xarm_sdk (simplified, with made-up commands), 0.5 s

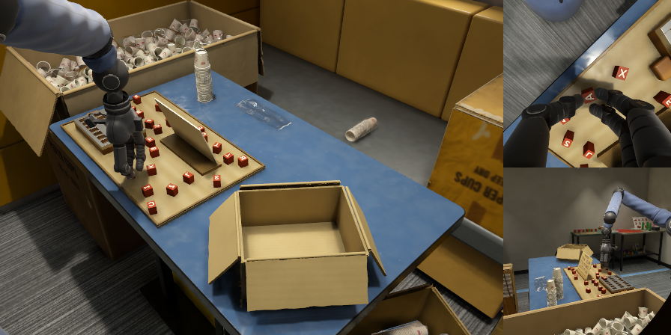R 373 -673 806, 1 1 -100, 100 7 1, 12, tips 0 -17 176, 15 22 178, -15 14 176. Base. Camera -432 -1117 1492, 77 13 -62, 16 -99 0
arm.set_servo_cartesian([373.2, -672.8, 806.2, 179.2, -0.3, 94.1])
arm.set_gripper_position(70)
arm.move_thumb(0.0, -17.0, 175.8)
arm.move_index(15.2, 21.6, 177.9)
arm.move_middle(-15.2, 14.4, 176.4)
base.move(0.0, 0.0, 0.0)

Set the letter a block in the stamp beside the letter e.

arm.set_servo_cartesian([456.3, -632.9, 838.3, 179.8, -1.3, 130.1])
arm.set_gripper_position(0)
arm.move_thumb(0.0, -9.8, 173.0)
arm.move_index(15.2, 12.5, 175.9)
arm.move_middle(-15.2, 11.7, 175.3)
base.move(-0.1, 0.0, 0.0)
